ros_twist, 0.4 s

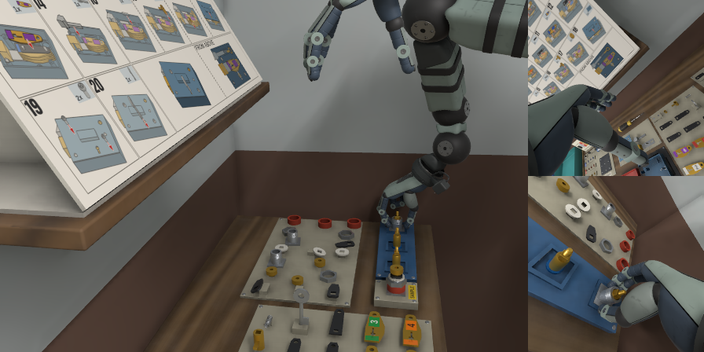R 367 -432 829, 0 -1 -100, 92 -38 0, 23, tips 12 21 103, 19 58 105, 4 56 104, -8 36 47. L 487 21 1233, 0 0 -100, -100 0 0, 81, tips 13 10 103, 18 -89 104, 3 -89 105, -11 -90 102. Base. Camera 536 585 1320, 10 -93 -34, -99 -9 -6

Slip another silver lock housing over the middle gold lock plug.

right_twist: {linear: {x: 0.010, y: 0.001, z: 0.114}, angular: {x: 0.01, y: 0.00, z: 0.04}}
right_gripper: {position: 0.030}
right_thumb: {thumb_x: 0.000, thumb_y: -0.007, thumb_z: 0.000}
right_index: {index_x: 0.000, index_y: 0.005, index_z: 0.000}
right_middle: {middle_x: 0.002, middle_y: 0.012, middle_z: 0.004}
right_ring: {ring_x: 0.000, ring_y: -0.003, ring_z: 0.011}
left_twist: {linear: {x: 0.000, y: 0.000, z: 0.000}, angular: {x: 0.00, y: 0.00, z: 0.00}}
left_gripper: {position: 0.081}
left_thumb: {thumb_x: 0.000, thumb_y: 0.000, thumb_z: 0.000}
left_index: {index_x: 0.000, index_y: 0.000, index_z: 0.000}
left_middle: {middle_x: 0.000, middle_y: 0.000, middle_z: 0.000}
left_ring: {ring_x: 0.000, ring_y: 0.000, ring_z: 0.000}
cmd_vel: {linear: {x: 0.000, y: 0.000}, angular: {z: 0.000}}
